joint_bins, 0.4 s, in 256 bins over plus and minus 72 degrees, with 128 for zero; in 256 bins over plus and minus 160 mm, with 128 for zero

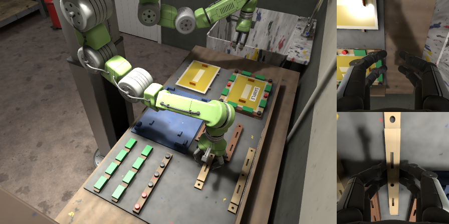R joints 4 -1 55 47 136 125 -50, 543 -233 35, 1 0 -100, -100 -3 -1, 24, tips 18 -19 147, 18 21 147, -18 21 146, -18 -20 146. L joints 30 -7 69 57 105 165 -16, 455 413 153, 0 0 -100, 0 100 0, 24, tips 18 20 146, 18 -20 147, -18 -20 147, -18 20 147. Torso joints 719. Base. Camera 628 -740 813, -31 62 -72, 89 45 0

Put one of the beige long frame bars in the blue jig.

128 128 127 128 129 127 129 15 128 134 126 128 120 125 128 120 125 128 138 125 128 128 128 128 128 128 128 49 128 128 128 128 128 128 128 128 128 128 128 128 128 128 128 128
